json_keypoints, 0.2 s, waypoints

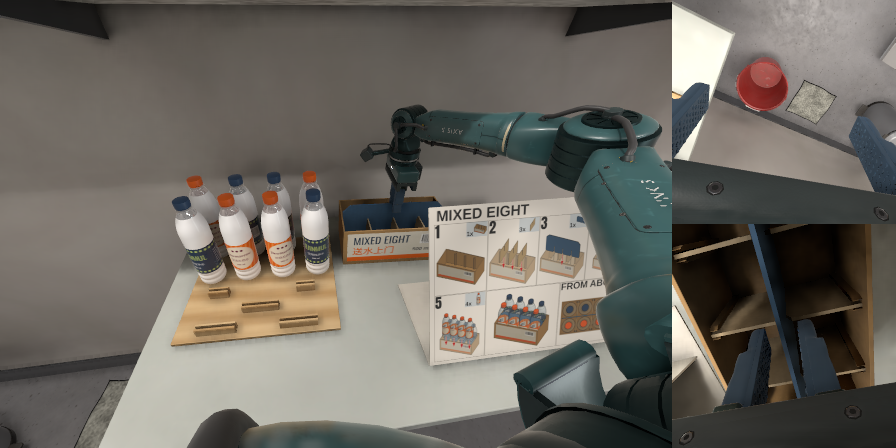R 563 -373 141, 0 0 -100, 96 -29 0, 23. L 272 396 329, 0 0 -100, 0 100 0, 110. Base. Head -21 39. Camera 109 -31 514, 73 -28 -63, -36 -93 0
{"right": {"points": [563.5, -373.2, 260.7, 542.9, -366.7, 140.7, 584.0, -379.2, 140.7]}, "left": {"points": [271.5, 396.4, 449.4, 271.6, 461.4, 329.4, 271.6, 331.4, 329.4]}, "base": [0.0, 0.0, 0.000], "head": [-0.370, 0.676]}

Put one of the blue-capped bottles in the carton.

{"right": {"points": [561.6, -371.3, 286.0, 542.1, -362.2, 166.0, 582.8, -375.8, 166.0]}, "left": {"points": [271.6, 396.4, 449.3, 271.6, 461.4, 329.3, 271.6, 331.4, 329.3]}, "base": [-0.1, -0.1, 0.000]}
